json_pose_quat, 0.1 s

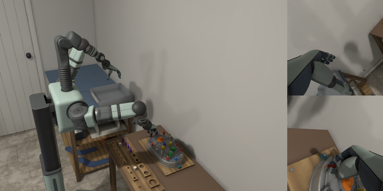R 564 -106 70, 6 1 -100, 94 34 6, 2, tips 12 28 104, 14 47 105, 6 37 55, -9 36 48. L 465 333 345, 0 0 -100, -100 0 0, 81, tips 13 10 103, 18 -89 104, 3 -89 105, -11 -90 102. Base. Camera -140 -1276 1108, 42 78 -47, 89 -46 3
{"right": {"position": [0.564, -0.106, 0.070], "rotation": [0.020, 0.574, 0.818, 0.021], "gripper": 0.002, "thumb": [0.012, 0.028, 0.104], "index": [0.014, 0.047, 0.105], "middle": [0.006, 0.037, 0.055], "ring": [-0.009, 0.036, 0.048]}, "left": {"position": [0.465, 0.333, 0.345], "rotation": [0.002, 0.707, -0.707, -0.001], "gripper": 0.081, "thumb": [0.013, 0.010, 0.103], "index": [0.018, -0.089, 0.104], "middle": [0.003, -0.089, 0.105], "ring": [-0.011, -0.090, 0.102]}, "base": [0.000, 0.000, 0.000]}

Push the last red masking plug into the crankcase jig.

{"right": {"position": [0.563, -0.107, 0.073], "rotation": [0.021, 0.575, 0.818, 0.022], "gripper": 0.001, "thumb": [0.013, 0.038, 0.101], "index": [0.015, 0.037, 0.102]}, "left": {"position": [0.463, 0.333, 0.346], "rotation": [0.000, 0.707, -0.707, 0.000]}}
